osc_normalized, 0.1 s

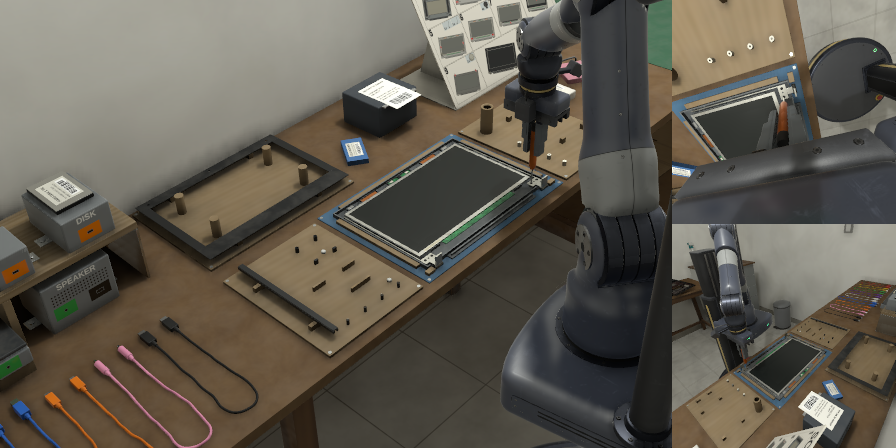R 349 -301 894, 0 -1 -100, -99 14 0, 13. Camera -263 1010 1816, 51 -61 -60, -80 -60 -7

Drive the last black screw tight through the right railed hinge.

[0.000, 0.000, 0.000, 0.002, 0.002, -0.356, 1.00]
